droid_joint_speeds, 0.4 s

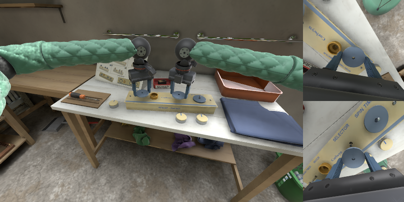R joints 95 40 -84 114 97 -97 -74, 681 -92 106, 0 0 -100, -51 -86 0, 66. L joints 102 40 -93 114 100 -91 -77, 682 96 107, 0 0 -100, -49 87 0, 66. Torso joints 444. Base. Camera 150 7 439, 81 6 -59, 8 -100 0

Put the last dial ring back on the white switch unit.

[-0.04, 0.03, -0.01, -0.13, -0.05, 0.00, -0.16, 0.49, -0.05, 0.03, -0.01, -0.13, -0.07, 0.00, -0.17, 0.49, 0.000, 0.000, 0.000, 0.000]
